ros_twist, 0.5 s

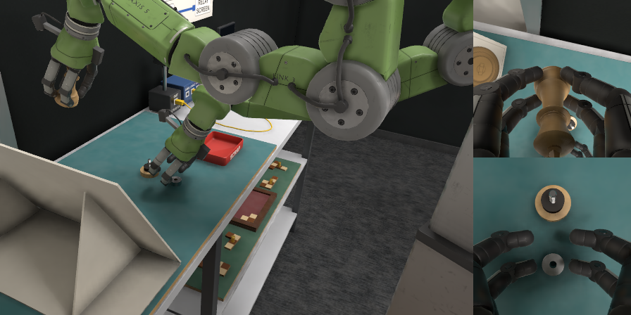R 478 225 837, 43 19 -88, 41 -91 0, 34, tips 18 -25 131, 18 25 131, -18 26 130, -18 -25 131. L 586 396 1034, 39 15 -91, 59 -80 13, 17, tips 19 16 145, 18 -18 146, -18 -19 145, -18 20 146. Base. Camera -225 635 1352, 65 -58 -50, -63 -77 7

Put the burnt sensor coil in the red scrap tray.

right_twist: {linear: {x: 0.038, y: 0.015, z: 0.080}, angular: {x: 0.00, y: 0.00, z: -0.02}}
right_gripper: {position: 0.034}
right_thumb: {thumb_x: 0.000, thumb_y: 0.000, thumb_z: 0.000}
right_index: {index_x: 0.000, index_y: 0.000, index_z: 0.000}
right_middle: {middle_x: 0.000, middle_y: 0.000, middle_z: 0.000}
right_ring: {ring_x: 0.000, ring_y: 0.000, ring_z: 0.000}
left_twist: {linear: {x: 0.000, y: 0.000, z: 0.000}, angular: {x: 0.00, y: 0.00, z: 0.00}}
left_gripper: {position: 0.002}
left_thumb: {thumb_x: 0.000, thumb_y: 0.000, thumb_z: 0.000}
left_index: {index_x: 0.000, index_y: 0.000, index_z: 0.000}
left_middle: {middle_x: 0.000, middle_y: 0.000, middle_z: 0.000}
left_ring: {ring_x: 0.000, ring_y: 0.000, ring_z: 0.000}
cmd_vel: {linear: {x: 0.000, y: 0.000}, angular: {z: 0.000}}
